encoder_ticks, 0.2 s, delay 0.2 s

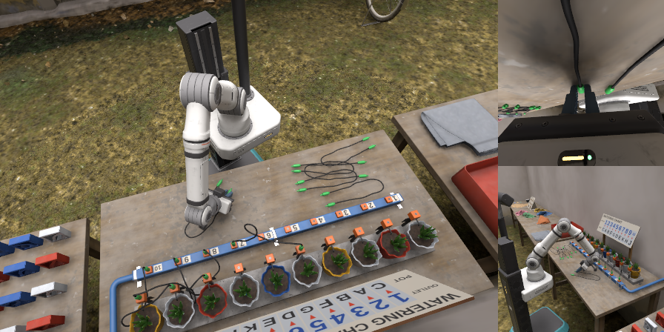R joints 44 37 108 12 79 9, 351 -216 17, -35 62 -70, -86 -50 0, 11. Torso joints 407. Base. Camera 802 -364 969, -45 26 -85, 56 83 -5
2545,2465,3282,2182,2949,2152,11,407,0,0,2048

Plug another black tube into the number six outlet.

2539,2417,3285,2173,2977,2158,0,407,0,0,2048
